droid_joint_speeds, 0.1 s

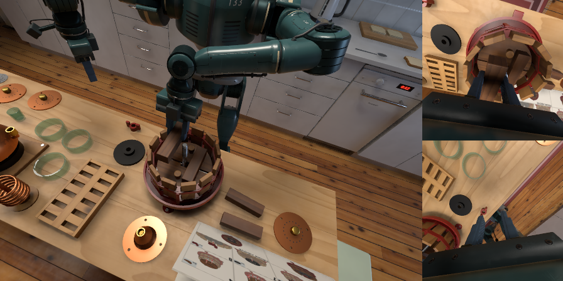R joints 115 83 -104 128 -82 97 -88, 329 -339 244, 1 -3 -100, -73 -69 1, 34. L joints 102 12 -103 97 -91 75 76, 452 -24 197, 20 -4 -98, 16 99 0, 33. Torso joints 421. Base. Camera 796 91 653, -60 -2 -80, -18 98 11

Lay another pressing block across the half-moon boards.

[0.00, -0.01, 0.00, 0.00, 0.00, 0.00, 0.01, 0.69, -0.24, -0.04, -0.18, -0.03, -0.27, -0.20, 0.09, 1.00, 0.001, 0.000, 0.000, 0.00]
